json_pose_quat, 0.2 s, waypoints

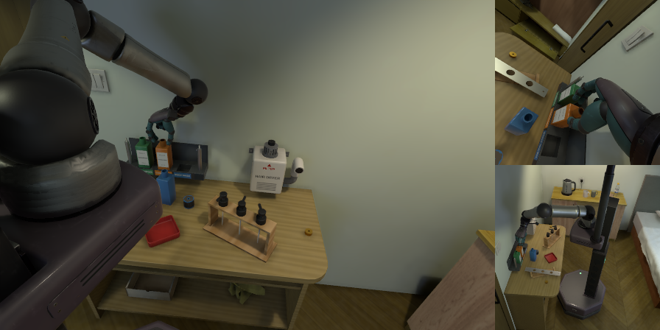R 531 212 221, 7 12 -99, -14 98 11, 36, tips 15 21 125, 24 72 125, 6 72 125, -10 40 66, -22 39 60. Base. Camera -127 -327 676, 79 25 -55, 35 -93 8
{"arm": {"position": [0.531, 0.212, 0.221], "rotation": [0.038, -0.070, 0.995, 0.058], "gripper": 0.036, "thumb": [0.015, 0.021, 0.125], "index": [0.024, 0.072, 0.125], "middle": [0.006, 0.072, 0.125], "ring": [-0.010, 0.040, 0.066], "little": [-0.022, 0.039, 0.060]}, "base": [0.000, 0.000, 0.000]}

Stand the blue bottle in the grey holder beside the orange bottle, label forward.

{"arm": {"position": [0.480, 0.171, 0.194], "rotation": [-0.034, -0.349, 0.936, 0.038], "thumb": [0.015, 0.022, 0.124], "little": [-0.021, 0.039, 0.060]}, "base": [0.000, 0.001, -0.001]}
